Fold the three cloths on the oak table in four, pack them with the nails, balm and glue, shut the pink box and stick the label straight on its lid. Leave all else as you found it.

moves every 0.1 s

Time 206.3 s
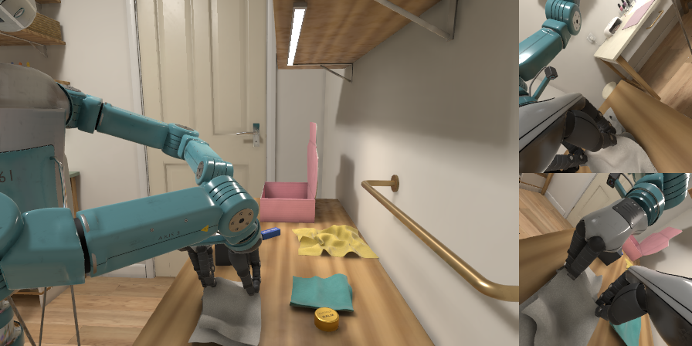C511 R495583384515599502513496599000t514540624i521551626m505545624e430534318 L474583389513599494513504599000t514463625i521451625m505451626e441523478

hold
hold
hold
hold
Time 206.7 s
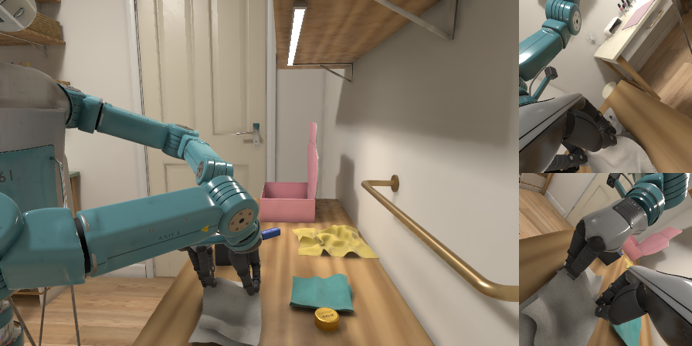C511 R495583384515599502513496599000t514540624i521551626m505545624e430534318 L474583389513599494513504599000t514463625i521451625m505451626e441523478

hold
hold
hold
hold
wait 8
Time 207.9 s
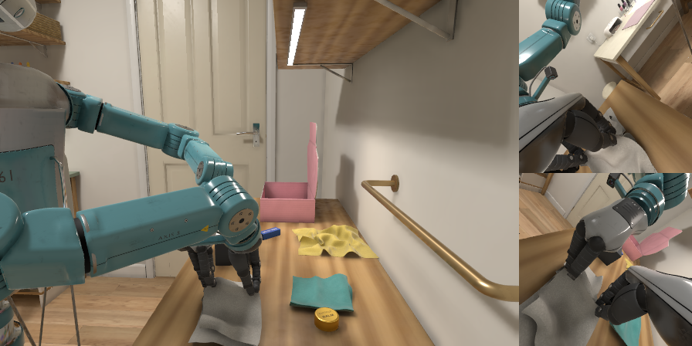C511 R495583384515599502513496599000t514540624i521551626m505545624e430534318 L474583389513599494513504599000t514463625i521451625m505451626e441523478

hold
hold
hold
hold
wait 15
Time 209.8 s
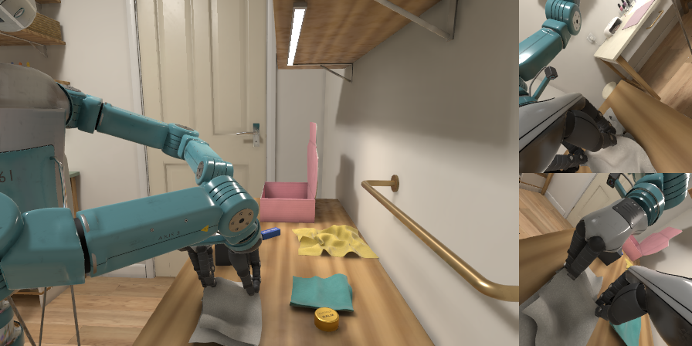C511 R495583384515599502513496599000t514540624i521551626m505545624e430534318 L474583389513599494513504599000t514463625i521451625m505451626e441523478

hold
hold
hold
hold
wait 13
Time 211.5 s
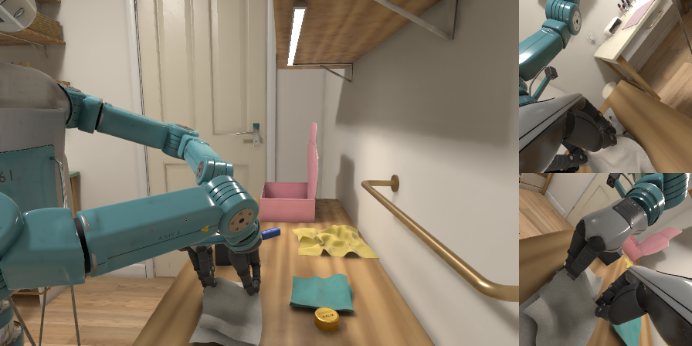C511 R495583384515599502513496599000t514540624i521551626m505545624e430534318 L474583389513599494513504599000t514463625i521451625m505451626e441523478

hold
hold
hold
hold
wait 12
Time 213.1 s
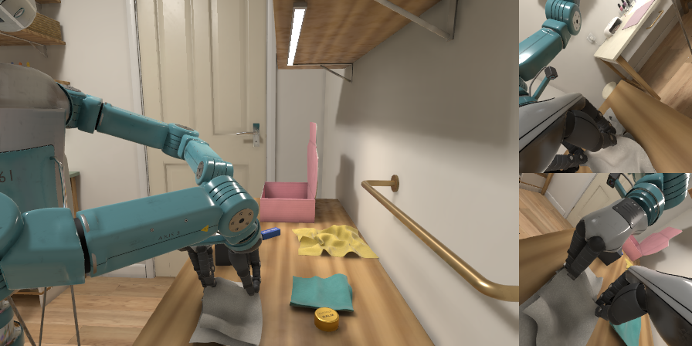C511 R495583384515599502513496599000t514540624i521551626m505545624e430534318 L474583389513599494513504599000t514463625i521451625m505451626e441523478

hold
hold
hold
hold
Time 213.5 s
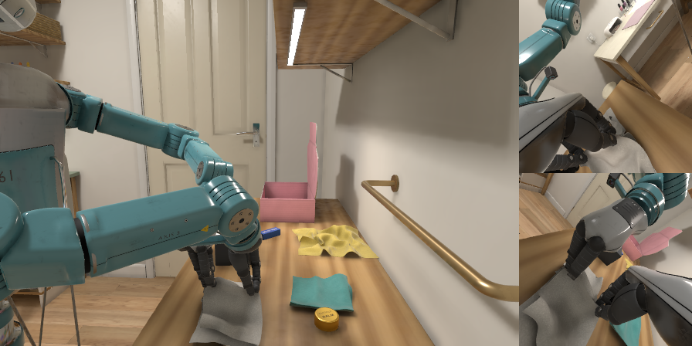C511 R495583384515599502513496599000t514540624i521551626m505545624e430534318 L474583389513599494513504599000t514463625i521451625m505451626e441523478

hold
hold
hold
hold
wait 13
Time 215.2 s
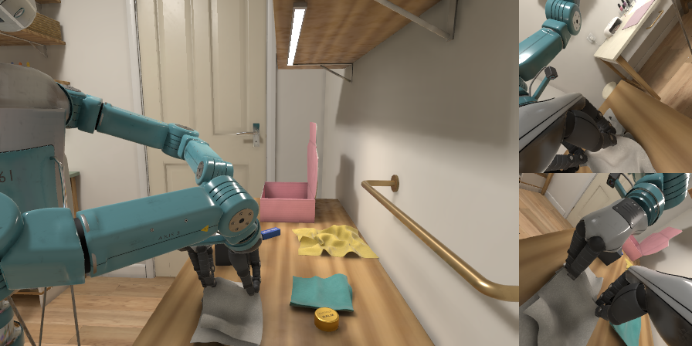C511 R495583384515599502513496599000t514540624i521551626m505545624e430534318 L474583389513599494513504599000t514463625i521451625m505451626e441523478

hold
hold
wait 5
R500501500
Rt503520493i499485494m500495498 Lt502489497i500504498m499501498
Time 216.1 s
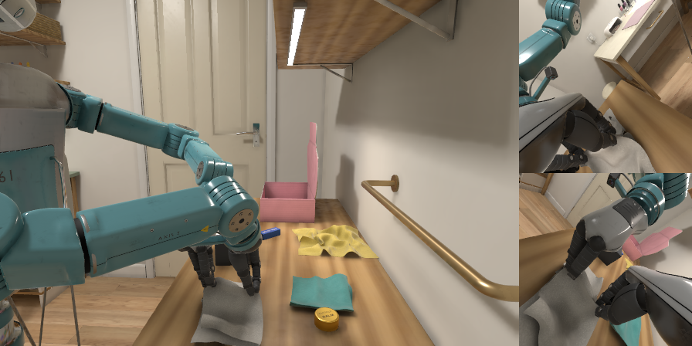C511 R495583384515599502513496599000t514540624i521551626m505545624e430534318 L474583389513599494513504599000t514463625i521451625m505451626e441523478

R500501501t505532484i498477488m501491495 L500501500t501500498i500492501m499490499
R500501501t506539478i496472485m501488493 Lt501511499i500481501m500485500
Rt506538477i496472484 L500501501t501513499i500479501m500482500
R500502500 Lt500512500i500482499m500487500
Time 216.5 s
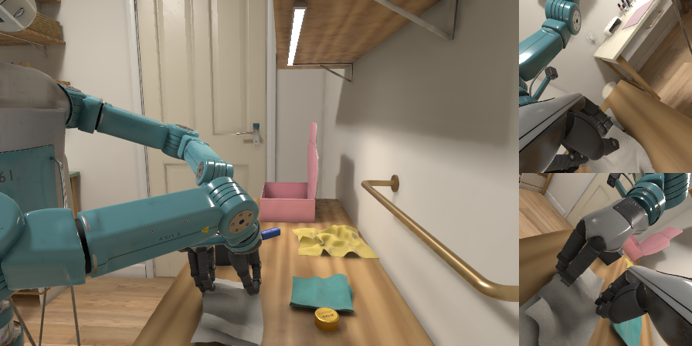C511 R495583384515599502513496599000t515543624i522551626m504542623e430535318 L474583389513599494513504599019t515471624i521437627m504437626e441523478

Rt506537478 Lt500506500i500493499
Ri496472484 L500501500
R500501500
hold
R500501500
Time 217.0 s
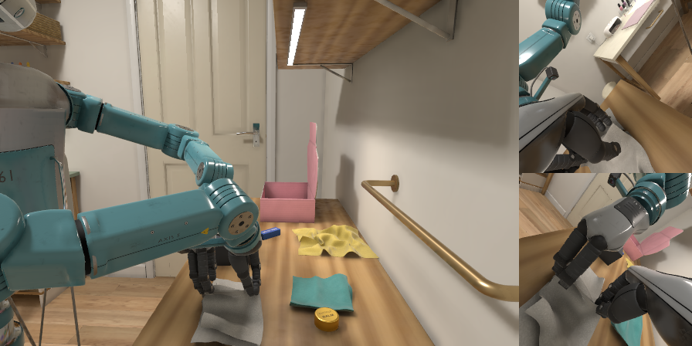C511 R495584384515599502513496599000t515543624i522551626m505542623e430535318 L474584389513599494513504599032t515477624i521430626m504429625e441523478

hold
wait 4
L500501501
R501501500 L500502501
R501502500 L500504500
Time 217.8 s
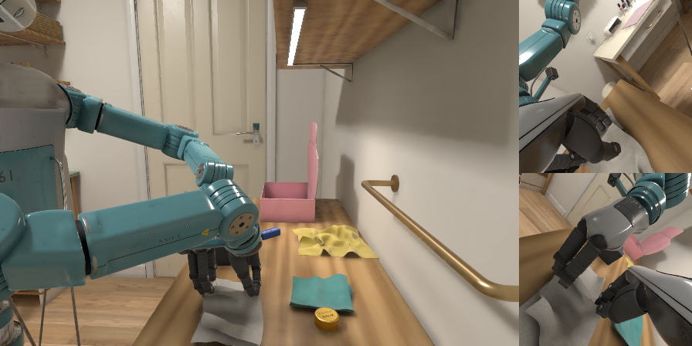C511 R495585384515599502513496599000t515543624i522551626m505542623e430535318 L474584390513599494513504599032t515477624i521430626m504429625e441523478

R500503500 L500507500
R499505501 L500509500
R500506501 L500510500
R500505501 L500509500
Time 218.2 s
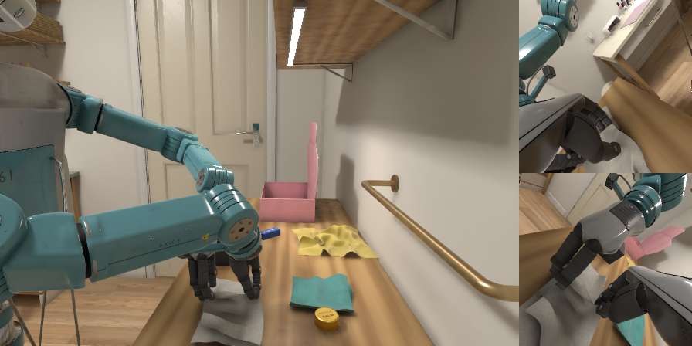C511 R495586384515599502513496599000t515543624i522551626m505542623e430535319 L474588390513599494513504599032t515477624i521430626m504429625e440525477

R500505500 L500509501
R500505500 L500509501
R500505501 L500509500
R500504501 L500508500
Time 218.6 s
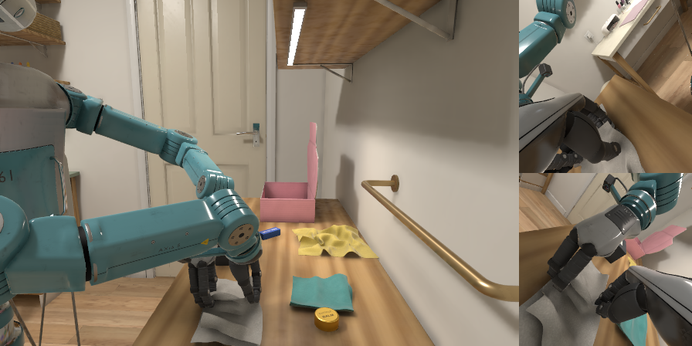C511 R495588384515599502513496599000t515543624i522551626m505542623e429536320 L474592390513599494513504599032t515477624i521430626m504429625e440527477

R500503500 L500506500e500499499
R500502500 L500504500
hold
hold
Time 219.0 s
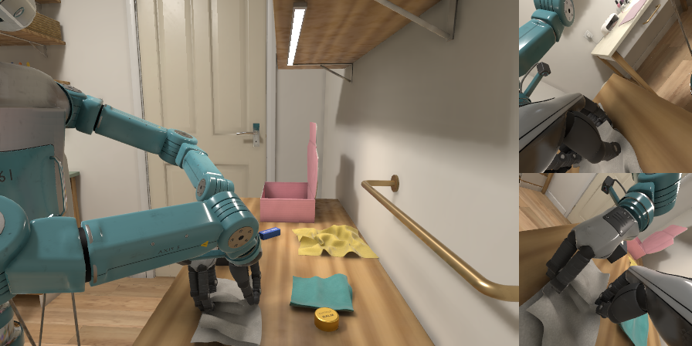C511 R495589384515599502513496599000t515543624i522551626m505542623e429536320 L474593390513599494513504599032t515477624i521430626m504429625e440527476

hold
Lt500497500i500504500m500503500
Lt500495500i500506500m500505500
Lt500495500i500506500m500505500
Lt500495500i500506500m500505500
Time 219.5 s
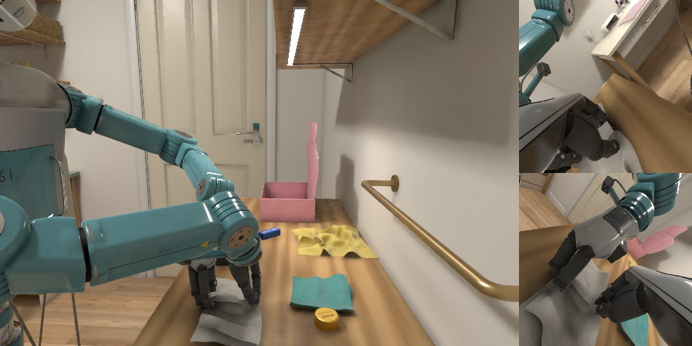C511 R495589384515599502513496599000t515543624i522551626m505542623e429536320 L474593390513599494513504599022t515472624i521436626m504434625e440527476

Lt500496500i500506500m500505500
Lt500496500i500506500m500505500
Lt500496500i500507500m500505500
Lt500496500i500507500m500505500
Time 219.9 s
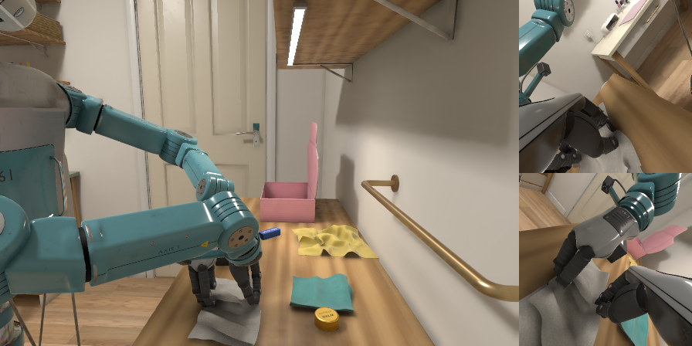C511 R495589384515599502513496599000t515543624i522551626m505542623e429536320 L474593390513599494513504599011t515468624i521443626m504440626e440527476

Lt500496500i500507499m500506500
Lt500495500i500507499m500506500
Lt500495500i500506499m500506500
Lt500494500i500506499m500506500
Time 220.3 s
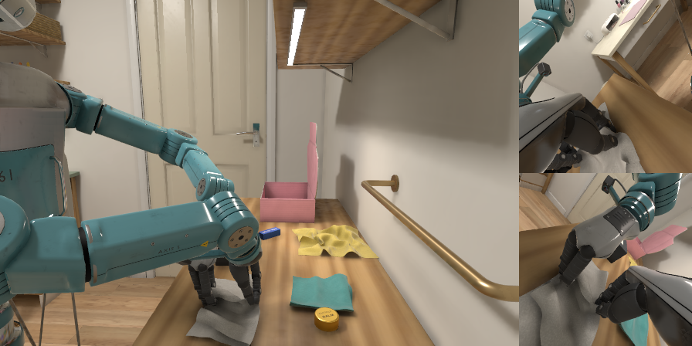C511 R495589384515599502513496599000t515543624i522551626m505542623e429536320 L474593390513599494513504599003t515466625i522449626m504447626e440527476

Lt500497499m500507499
Lt500494498m500503498
Lt501489497i499507498m501504498
Lt502485496i498509497m501504498
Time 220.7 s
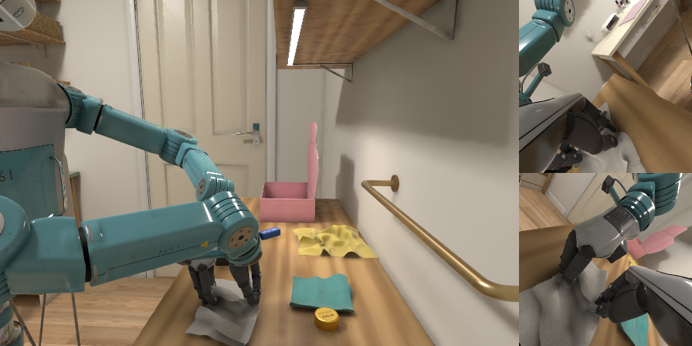C511 R495589384515599502513496599000t515543624i522551626m505542623e429536320 L474593390513599494513504599001t515466625i522450626m504449626e440527476

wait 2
R500499500 L500499501
R500497500 L500496501
R500494500 L500492500
R500493500 L500489499m500505497
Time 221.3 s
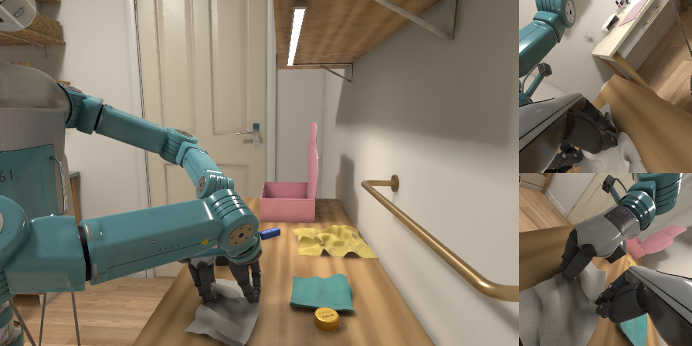C511 R495588384515599502513496599000t515543624i522551626m505542623e429536320 L474591390513599494513504599001t514466625i521450625m504449626e440526477

R500492501 L500489500
R500493501 L500489500
R500493501 L500488500
R500493500 L501488499
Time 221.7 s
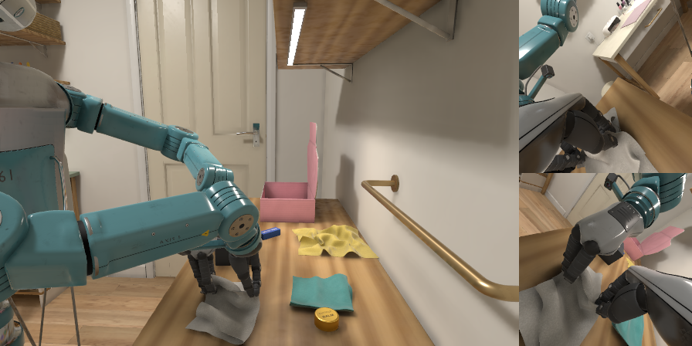C511 R495585385515599502513496599000t515543624i522551626m505542623e430535319 L473587390513599494513504599001t514466625i521450625m504449626e440524478

R500493500 L500489500
R500493501 L500491500
R500495501 L500493500
R500497500 L500495500
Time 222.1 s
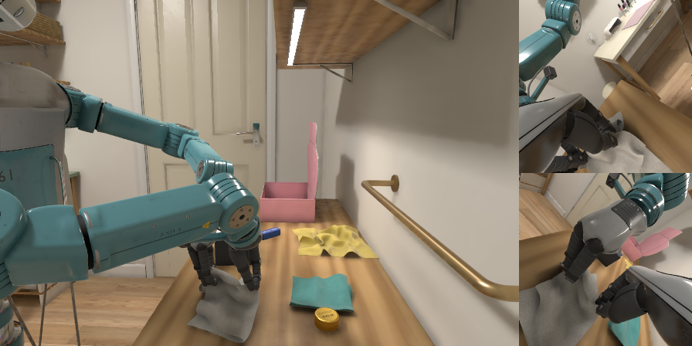C511 R495582385515599502513496599000t515543624i522551626m505542623e430534319 L474582390513599494513504599001t514466625i521450625m504449626e441522478

hold
hold
hold
R500497500 L500498500
R500494500 L500496500
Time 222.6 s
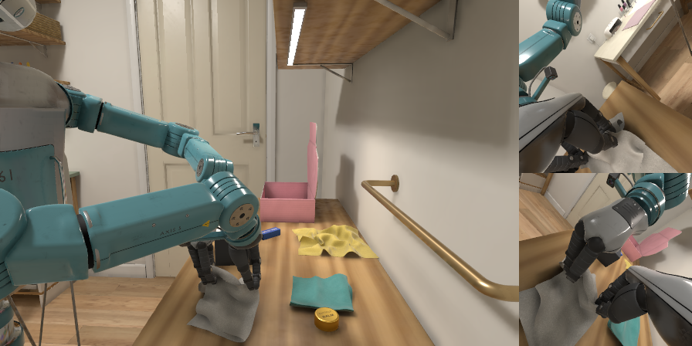C511 R495581385515599502513496599000t515543624i522551626m505542623e430534318 L474581390513599494513504599001t514466625i521450625m504449626e441522479

R501490501 L500493501
R500489502 L500491501
R500487503 L500490501
R500487502 L500490502
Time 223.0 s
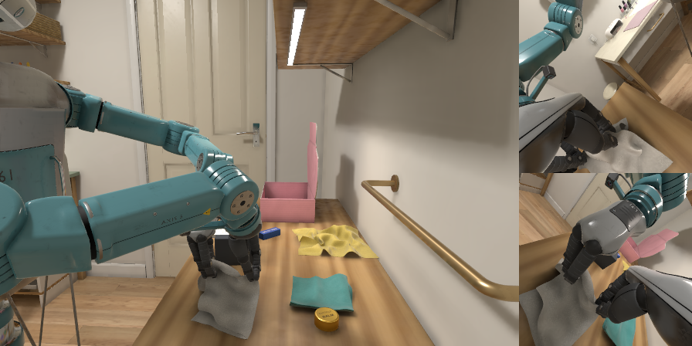C511 R495577386515599502513496599000t515543624i522551626m505542623e431532318 L474578390513599494513504599001t514466625i521450625m504449626e441520479

R501487503 L501490503
R501487504 L501490503
R500487506 L500490503
R500488506 L500490504
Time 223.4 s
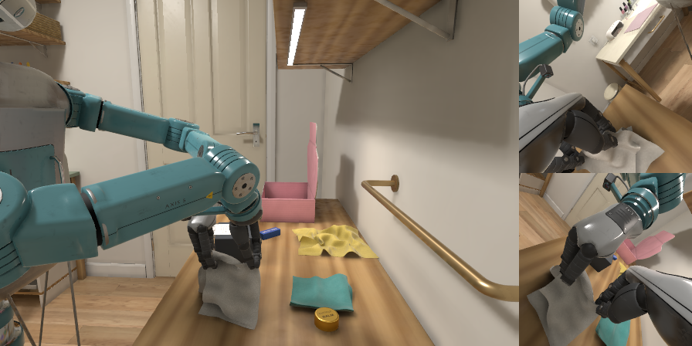C511 R495571387515599502513496599000t515543624i522551626m505542623e432530319 L474574391513599494513504599001t514466625i521450626m504449626e441518481

R500488506 L500490505
R500488506 L500491505e500492505
R501489508 L500491506
R501490508 L501492507
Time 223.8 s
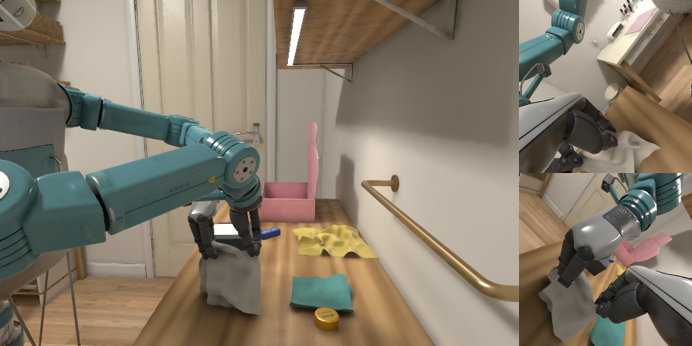C511 R495567390515599502513496599000t515543624i522551626m505542623e434527320 L474570393513599494513504599001t514466625i521450626m504449626e441516483

R501491508 L501492507
R500493507 L501494506
R500495506 L500495505
R500496504 L500497504
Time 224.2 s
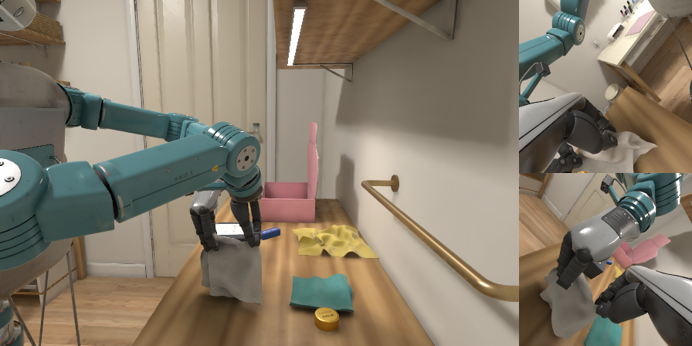C511 R495563393515599502513496599000t515543624i522551626m505542623e435526322 L474567396513599494513504599001t514466625i521450626m504449626e440514485

R501498502
hold
R500500500
hold
